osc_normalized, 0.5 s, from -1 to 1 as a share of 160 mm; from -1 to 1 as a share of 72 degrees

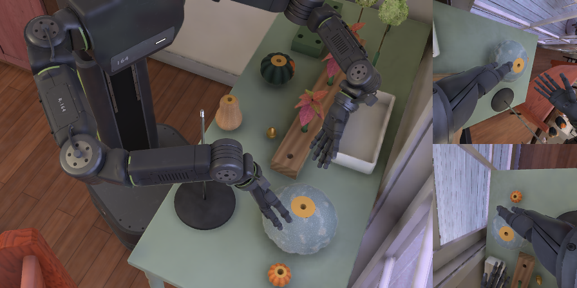R 657 38 242, 33 90 -30, 24 -39 -89, 39, tips 58 73 73, 28 120 81, 5 129 85, -20 124 78, -41 104 69. L 577 185 226, -15 -99 -4, -37 2 93, 41, tips 58 -73 73, 28 -121 80, 5 -132 82, -19 -123 80, -41 -103 71. Base. Camera 962 -424 1179, -45 36 -82, 62 78 0

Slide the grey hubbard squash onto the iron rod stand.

[0.000, -0.004, 0.001, 0.000, 0.000, 0.000, 0.02, 0.000, 0.000, 0.000, 0.000, 0.000, 0.000, 0.000, 0.000, 0.000, 0.000, 0.000, 0.000, 0.000, 0.000, 0.000, 0.000, -0.004, 0.001, 0.000, 0.000, 0.000, 0.00, 0.000, 0.000, 0.000, 0.000, 0.000, 0.000, 0.000, 0.000, 0.000, 0.000, 0.000, 0.000, 0.000, 0.000, 0.000, 0.075, 0.288, -0.049]
